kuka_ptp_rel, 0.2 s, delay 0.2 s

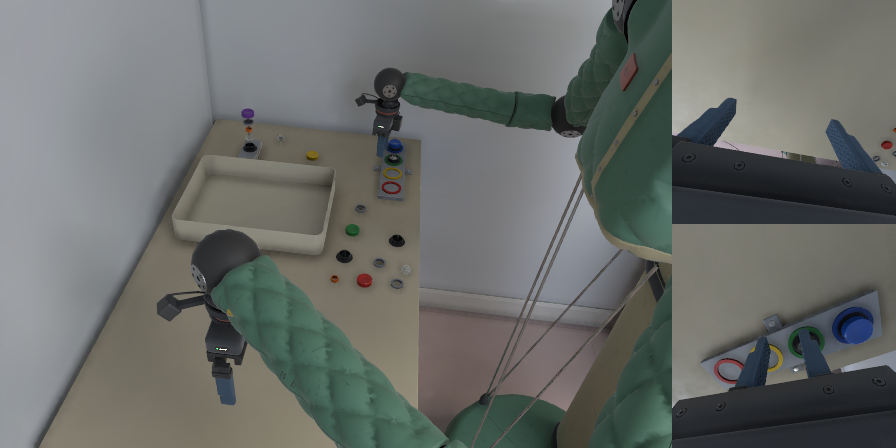R joints -11 37 10 106 38 -97 13, 532 -576 864, 0 1 -100, -20 -98 -1, 36. L joints 47 57 -54 108 68 -94 42, 717 368 1075, 0 0 -100, 0 -100 0, 110. Torso joints 916. Base. Camera 543 867 1803, 6 -75 -65, -99 -12 4

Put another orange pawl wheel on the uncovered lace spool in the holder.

R: PTP_REL {A1 3.49, A2 -2.41, A3 -0.80, A4 -1.70, A5 -2.61, A6 -1.73, A7 6.66}
L: PTP_REL {A1 -0.01, A2 0.03, A3 0.01, A4 0.06, A5 0.00, A6 0.01, A7 0.02}
